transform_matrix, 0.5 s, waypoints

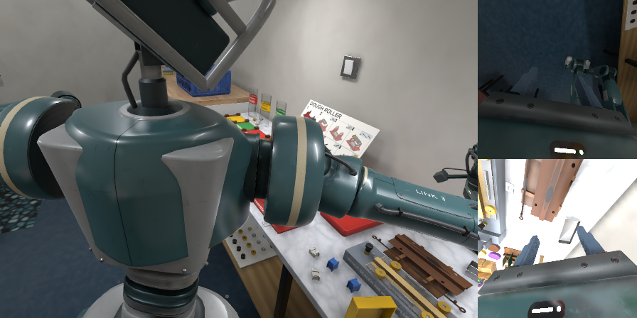R 221 -714 155, -13 -15 -98, 92 -39 -7, 74. L 271 350 179, 0 0 -100, 0 -100 0, 74. Base. Camera -324 -159 597, 88 8 -48, 11 -99 4
right matrix: 0.367 0.920 -0.134 0.221 0.911 -0.385 -0.148 -0.714 -0.188 -0.068 -0.980 0.155; gripper: 0.074
left matrix: 1.000 0.002 0.000 0.271 0.002 -1.000 -0.001 0.350 0.000 0.001 -1.000 0.179; gripper: 0.074
base: 0.000 0.000 0.000

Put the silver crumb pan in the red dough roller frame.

right matrix: 0.716 0.677 -0.173 0.212 0.654 -0.736 -0.173 -0.795 -0.245 0.010 -0.970 0.117
left matrix: 1.000 0.001 0.001 0.272 0.001 -1.000 -0.001 0.350 0.001 0.001 -1.000 0.179
